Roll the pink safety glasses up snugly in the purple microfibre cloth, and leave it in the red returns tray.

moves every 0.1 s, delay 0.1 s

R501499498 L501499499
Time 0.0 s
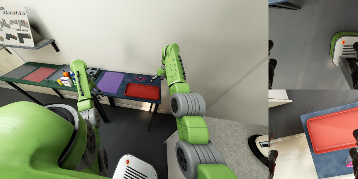C548 R552620370500600500407500537126t518426647i518574647m482574647r482426647e552574294 L422636358500600500593500463126t518574647i518426647m482426647r482574647e447600290 E522548

R501497498 L500497498
R500492498e500492501 L500491498e500493501
R500484498e500485501 L501483498e500485501
R500477498e500479501 L501476499e500479502
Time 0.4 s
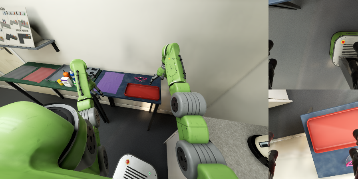C548 R552619370500600500407500537126t518426647i518574647m482574647r482426647e552575294 L421635358500600500593500463126t518574647i518426647m482426647r482574647e447600290 E522548

R501474497e500476502 L501474498e500477502
R501475498e500476502 L501475498e500477502
R501477498e500477502 L500477499e500478502
R501477498e500478501 L500477499e500478502
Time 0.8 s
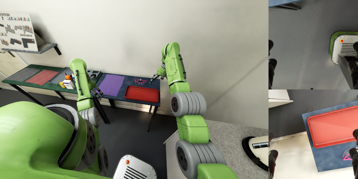C548 R552618370500600500407500537126t518426647i518574647m482574647r482426647e552573294 L422635358500600500593500463126t518574647i518426647m482426647r482574647e447599290 E522548

R501478498e500478501 L500478499e500479501
R501478498e500478501 L501478498e500479501
R500478498e500478502 L501478498e500479501
R500480498e500480502 L501479498e500480501
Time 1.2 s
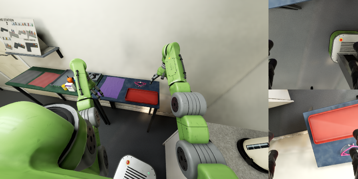C548 R552619370500600500407500537126t518426647i518574647m482574647r482426647e552573294 L422635358500600500593500463126t518574647i518426647m482426647r482574647e447599290 E522548

R501485498e500484501 L501485498e500484501
R501492498e500491501 L501492499e500492501
hold
hold
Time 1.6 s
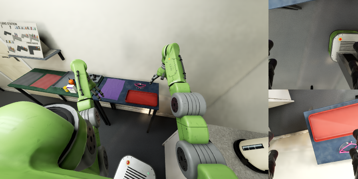C548 R552620370500600500407500537126t518426647i518574647m482574647r482426647e552574294 L422636358500600500593500463126t518574647i518426647m482426647r482574647e448599290 E522548

hold
hold
R504502494500496500500t500502500i500499500m500499500r500501500 L506502495500504500500t500498500i500502500m500502500r500498500
R509505490500492500500t500507500i500493500m500493500r500507500e504512496 L513506491500508500500t500493500i500507500m500507500r500493500
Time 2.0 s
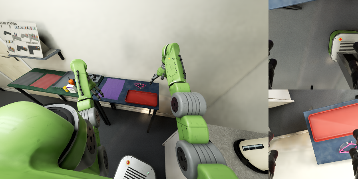C548 R552619370500600500407500537126t518426647i518574647m482574647r482426647e552574294 L422636358500600500592500462126t518574647i518426647m482426647r482574647e448599290 E522548

R514508486500488500500t500512500i500488500m500488500r500512500 L522510489500512500500t500488500i500512500m500512500r500488500
R517510484500484500500t500511500i500489500m500489500r500511500 L528514489500515500500t500489500i500511500m500511500r500489500
R518511483500482500500t500508499i500490499m500490499r500510499 L528515491500516500500t500491500i500511500m500511500r500489500
R518512483500482500500t500506500i500489500m500489500r500511500 L527515493500517500500t500494500i500511500m500511500r500489500
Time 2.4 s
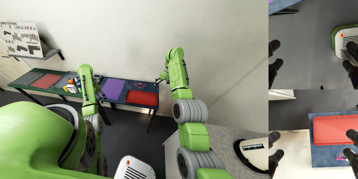C548 R559624364500600500401500513104t518440647i518560647m482560647r482440647e555580288 L433642354499600500582501442103t518560647i518440647m482440647r482560647e452606284 E522548

R518513483500482500500t500505500i500489500m500489500r500511500 L527515495500518500500t500496500i500511500m500511500r500489500
R518513482500481500500t500506500i500488500m500488500r500512500 L527515496500518499500t500495500i500511500m500511500r500489500
R518512482500481500500t500507500i500496500m500496500r500504500 L528516496500518499500t500493500i500511500m500511500r500489500
R519512483499482500500t500508500i500496500m500496500r500504500 L529516495500518500500t500492500i500511500m500511500r500489500
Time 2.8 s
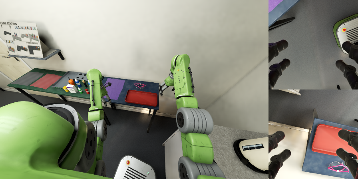C548 R565629357500600501401500488085t518446647i518548647m482548647r482452647e557584283 L443648353500600500565500424086t518554647i518452647m482452647r482548647e455611281 E522548

R519512483499482500500t500508500i500497500m500497500r500503500 L531515493500517500500t500491500i500512500m500512500r500488500
R519512482500482500500t500502500i500489499m500489499r500511499 L531515492500517500500t500491500i500512500m500512500r500488500e508508491
R518512482500482500500t500498500i500499500m500499500r500501500 L532516490500518499500t500491500i500512500m500512500r500488500e507507489
R518512482500482499500t500502500i500501500m500501500r500499500 L533516489500518499500t500492500i500512500m500512500r500488500e506506489
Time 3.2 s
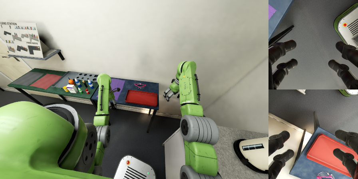C548 R574636350499600501409500458072t518453647i518541646m482541646r482459646e561588274 L458656350499600500540500408058t518542647i518468647m482468647r482532647e459617276 E522548

R518513482500481499500 L533516488500518500500t500489500i500506500m500506500r500494500
R518512483500481500500 L533515486500517500500t500488500i500505500m500505500r500495500
R518512483499482500500 L532515484500517499500t500488500e504506487
R518512483500482500500 L530515482500518499500t500494498i500512497m500512497r500488497
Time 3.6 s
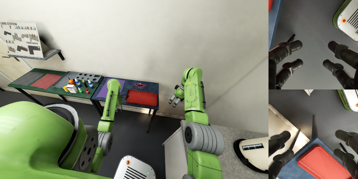C548 R581641344500600501422500437073t518456647i518544647m482544647r482456647e563591270 L471662345499600500517501402039t518530647i518475647m482475647r482525647e461620272 E522548

R518513483500482500500 L529516478500518499500t500498500i500501500m500501500r500499500
R518513482500482500500 L529517474500518500500t500498500
R518512482500482499500 L528516470500517500500
R517512483500482499500 L525516467499517499500
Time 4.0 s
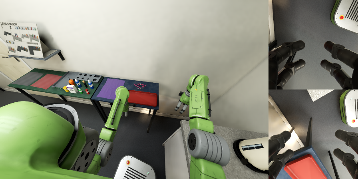C548 R590648335500600501446500416072t518456647i518544647m482544647r482456647e566594262 L485671334499600501487501401031t518524647i518477647m482477647r482523647e461625262 E522548

R516511485500483500500 L522515467499516499500i500499500m500499500r500501500
R515510486500485500500 L519513470500515499500
R511508489500488500500 L515510477500511499500
R508505492500492499500 L510507484499507500500
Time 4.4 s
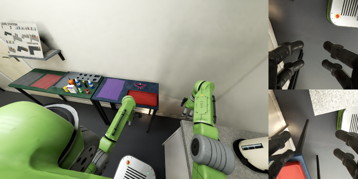C548 R596652331499600501465500406072t518456647i518544647m482544647r482456647e567595259 L493677322500600501467501406031t518524647i518476647m482476647r482524647e458627255 E522548

R503503495499496499500 L504503492499504500500
L500501497
R499499500500500500500
hold
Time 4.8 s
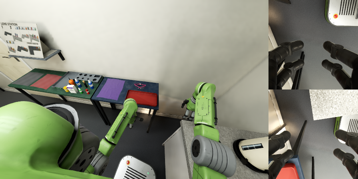C548 R597653329500600500470500405072t518456647i518544647m482544647r482456647e567595258 L495678319499600500462500407031t518524647i518476647m482476647r482524647e457628253 E522548

L500499499
hold
R500499498
R500498498
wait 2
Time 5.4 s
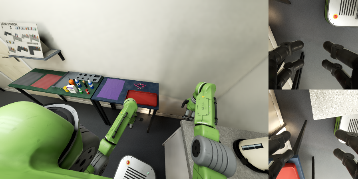C548 R598653329500600500470500405072t518456647i518544647m482544647r482456647e567595258 L495678319500600500462500407031t518524647i518476647m482476647r482524647e457628253 E522548

hold
B501502500
B503507502
B507514504
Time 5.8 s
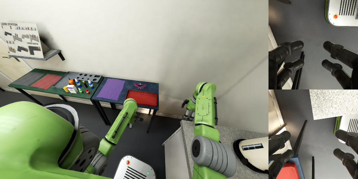C548 R597653329500600500470500405072t518456647i518544647m482544647r482456647e566595259 L495678320499600500462500407031t518524647i518476647m482476647r482524647e456628254 E522548

B511522505
B515530506
B519537508
B521543510
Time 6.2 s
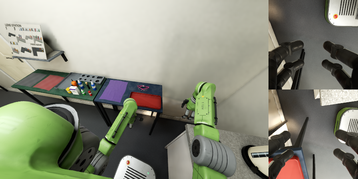C548 R597653330500600500470500405072t518456647i518544647m482544647r482456647e568595258 L494678320499600500462500407031t518524647i518476647m482476647r482524647e458628253 E522548

B523549511
B526553512
B528556513
B529559514
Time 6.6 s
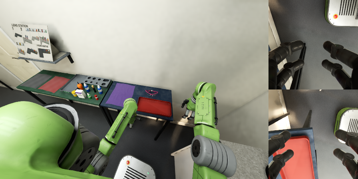C548 R597653329500600500470500405072t518456647i518544647m482544647r482456647e569595256 L495678320499600500462500407031t518524647i518476647m482476647r482524647e459628251 E522548

B530562515
B530563515
B530563514
R498499498 B530562514
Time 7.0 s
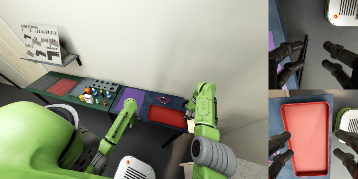C548 R598653329500600500470500405072t518456647i518544647m482544647r482456647e570595255 L495678319499600500462500407031t518524647i518476647m482476647r482524647e460628250 E522548

B529560514
B528557513
B526553512
B524548511
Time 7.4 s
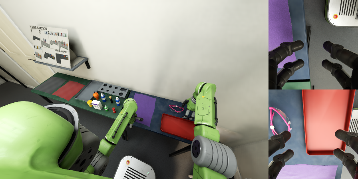C548 R598653329500600500470500405072t518456647i518544647m482544647r482456647e570595254 L495678319500600500462500407031t518524647i518476647m482476647r482524647e460628250 E522548

B521542510
B518536509
B514530507
B511523505
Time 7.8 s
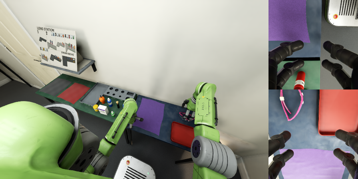C549 R598653328500600500470500405072t518456647i518544647m482544647r482456647e568595256 L495678319500600500462500407031t518524647i518476647m482476647r482524647e458627252 E522548

B507515503
B503507502
hold
hold
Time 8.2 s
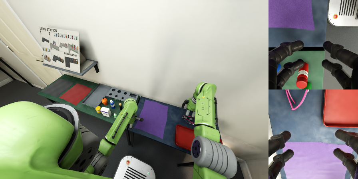C549 R598653328500600500470500405072t518456647i518544647m482544647r482456647e568595256 L496678318500600500462500407031t518524647i518476647m482476647r482524647e458627252 E522548

hold
hold
hold
hold
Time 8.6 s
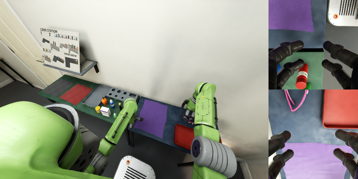C548 R597653329500600500470500405072t518456647i518544647m482544647r482456647e567595258 L495678319499600500462500407031t518524647i518476647m482476647r482524647e457628254 E522548

hold
hold
hold
E496501
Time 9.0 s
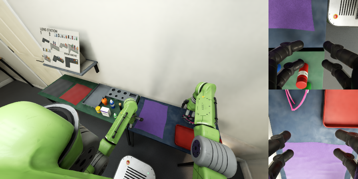C548 R597653329500600500470500405072t518456647i518544647m482544647r482456647e567595258 L495678319500600500462500407031t518524647i518476647m482476647r482524647e457628253 E522548

E476505
E445511
E414517
E397520
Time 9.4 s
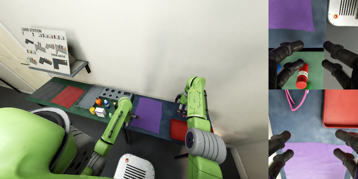C550 R583652341500600500483500401072t518456647i518544647m482544647r482456647e563595267 L483677318500600500475500403031t518524647i518476647m482476647r482524647e454627248 E514549

E399520
E421516
hold
hold
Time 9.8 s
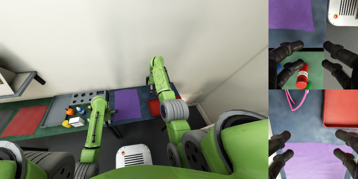C555 R532651366500600500523500403072t518456647i518544647m482544647r482456647e543593289 L449676305500600500515500401031t518524647i518476647m482476647r482524647e450625229 E491554

hold
hold
hold
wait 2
R506503502 L500490499
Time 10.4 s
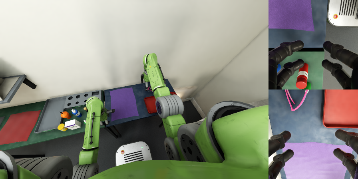C555 R526650367500600500527500404072t518456647i518544647m482544647r482456647e540593291 L446675303500600500519500402031t518524647i518476647m482476647r482524647e451625227 E489554

R513507506e504510506 L500480499
R519511509e506517509 L500470499
R524515511e507520511 L500462499
R528517514e509517513 L500456499e500485504
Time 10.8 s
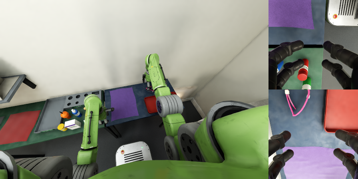C555 R533654370500600500527500404072t518456647i518544647m482544647r482456647e543599295 L446665303500600500519500402031t518524647i518476647m482476647r482524647e451619228 E489554

R531519515501499500500 L499461498
R531519515e506504507 L498493498e500493501
R530518515 L498526497499499500500
R527516513 L498539497
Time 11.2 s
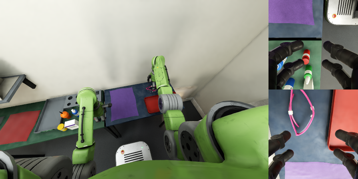C555 R545662377500600500528500404072t518456647i518544647m482544647r482456647e547601301 L445656302500600500520500402031t518523647i518476647m482476647r482524647e450617228 E489554

R522513511 L498536498
R516510508 L499528498
R511506505 L500518498
R506503502 L500509498
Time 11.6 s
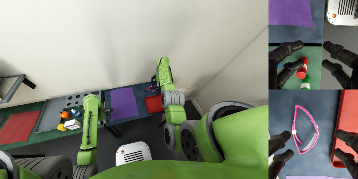C555 R554668382500600500528500404072t518456647i518544647m482544647r482456647e550601305 L445671301500600499520499402031t518523647i518476647m482476647r482524647e451624226 E489554

R502500499500499500500 L500502498501500500500
hold
hold
hold
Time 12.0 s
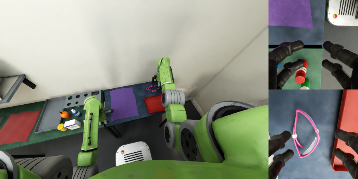C555 R556668382500600500529500404072t518456647i518544647m482544647r482456647e551601305 L445672301500600500520500402031t518523647i518476647m482476647r482524647e451624226 E489554

hold
R499500499
R498500500
L499499498
hold
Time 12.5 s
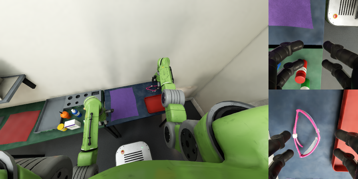C555 R555668383500600500529500404072t518456647i518544647m482544647r482456647e551601306 L445672301500600500520500402031t518523647i518476647m482476647r482524647e451624226 E489554

R500499498
hold
R499502497t500505500i500494500m500494500r500506500
R496507496500501500500t500511500i500489500m500489500r500511500
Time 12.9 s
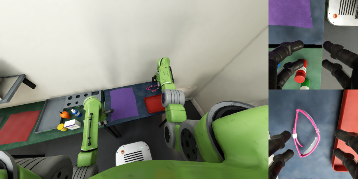C555 R555669382500600500529500404071t518457647i518543647m482543647r482457647e550602305 L445672301500600500520500402031t518523647i518476647m482476647r482524647e451624225 E489554

R494513494t500512500i500488500m500488500r500512500
R493517492501501500500t500512500i500488500m500488500r500512500
R493518492501502500500t500512500i500488500m500488500r500512500
R495515494t500502500i500498500m500498500r500502500
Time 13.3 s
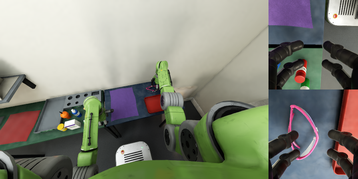C555 R553675380500600500527500404044t518470647i518531647m482531647r482469647e550605303 L445672301500600500520500402031t518523647i518476647m482476647r482524647e451624225 E489554

R497513496t500508498i500488497m500488497r500512497
R499512498t500503500i500498500m500498500r500502500
R499511498t500505500i500496500m500496500r500504500
R499511499t500505499i500492499m500492499r500508499
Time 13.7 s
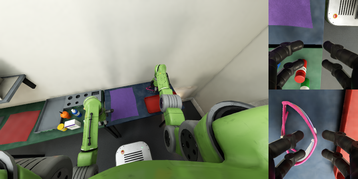C555 R551681379500600500526500404029t518478646i518523646m482523646r482477646e549608302 L445672301500600500520500402031t518523647i518476647m482476647r482524647e451624226 E489554

R500511499t500516494i500477491m500477491r500523491
R500509499t500502500i500498500m500498500r500502500
R500507498t500495502i500507503m500507503r500493503
Rt500490504i500514505m500513505r500486505
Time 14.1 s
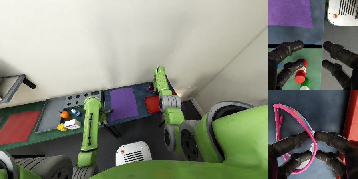C555 R551686379500600500526500404010t518486644i518512643m482512643r482488643e549610302 L445672301500600500520500402031t518523647i518476647m482476647r482524647e451624226 E489554

R500500499t500495501i500507502m500507502r500493502
Ri500502500m500502500r500498500
hold
Rt500505500i500495500m500495500r500505500
Rt500504500
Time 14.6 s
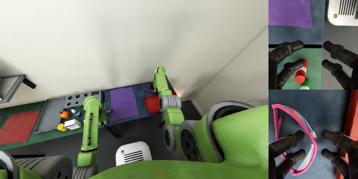C555 R551686379500600500526500404027t518478646i518521646m482521646r482479646e549610302 L445672301500600500520500402031t518523647i518476647m482476647r482524647e451624225 E489554

Rt500504500m500495500r500505500
Rt500504500i500495500m500495500r500505500
Rt500504500i500495500m500495500r500505500
Rt500504500i500495500m500495500r500505500
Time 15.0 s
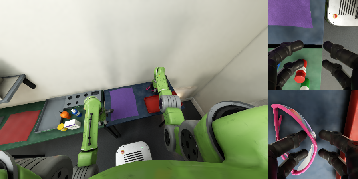C555 R551686379500600500526500404017t518484646i518516647m482516647r482484647e549610302 L445672301500600500520500402031t518523647i518476647m482476647r482524647e451624226 E489554

Rt500504500i500495500m500495500r500505500
Rt500504500i500495500m500495500r500505500
Rt500504500i500495500m500495500r500505500
Rt500504500i500495500m500495500r500505500
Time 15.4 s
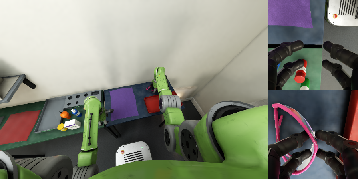C555 R551686379500600500526500404004t518489646i518510647m482510647r482490647e549610302 L445672301500600500520500402031t518523647i518476647m482476647r482524647e451624226 E489554

Rt500505500i500495500m500499500r500501500
Rt500505498i500491496m500491496r500509496
Rt500511494i500482490m500481490r500518490
Rt500516491i500475485m500474485r500525485
